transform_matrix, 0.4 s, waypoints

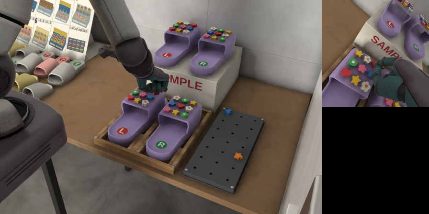R 460 -111 94, -5 0 -100, 100 0 -5, 0, tips 33 78 94, 28 108 122, 6 40 64, -10 38 58, -22 38 54. Base. Camera -233 -516 656, 71 37 -59, 46 -89 0
matrix: -0.002 0.999 -0.046 0.460 1.000 0.002 0.001 -0.111 0.002 -0.046 -0.999 0.094; gripper: 0.000; thumb: 0.033 0.078 0.094; index: 0.028 0.108 0.122; middle: 0.006 0.040 0.064; ring: -0.010 0.038 0.058; little: -0.022 0.038 0.054
base: 0.000 0.000 0.000

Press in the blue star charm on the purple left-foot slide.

matrix: -0.002 0.999 -0.054 0.429 1.000 0.002 0.001 -0.113 0.001 -0.054 -0.999 0.086; thumb: 0.032 0.078 0.094; index: 0.028 0.109 0.122; middle: 0.006 0.039 0.064; little: -0.022 0.038 0.055
